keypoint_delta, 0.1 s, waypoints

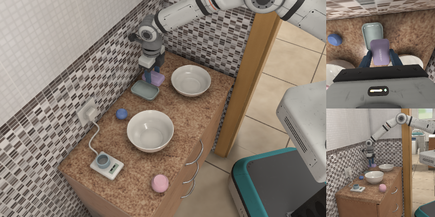R -43 810 766, 0 100 0, 52 0 86, 52. Camera 902, 0 80 60, 100 0 0

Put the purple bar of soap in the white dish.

R573498510504500506497500495
